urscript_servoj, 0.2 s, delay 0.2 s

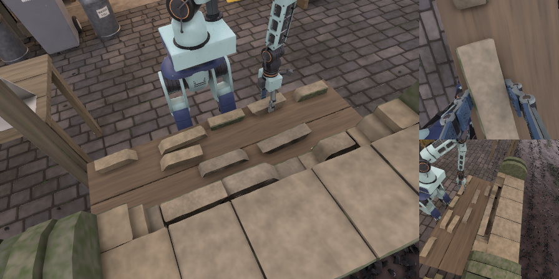R joints -50 57 4 128 34 -7 106, 223 265 38, 1 1 -100, 100 4 1, 59. Torso joints 425. Base. Camera 918 -203 919, -57 13 -81, 36 93 -10
servoj([-0.8647, 0.9882, 0.0767, 2.2382, 0.5926, -0.1174, 1.8511])
rq_move(145)
set_torso([0.425])
set_base([0.000, 0.000, 0.0000])

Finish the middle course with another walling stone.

servoj([-0.9583, 0.7726, -0.0290, 2.3277, 0.6258, 0.0417, 1.8374])
rq_move(173)
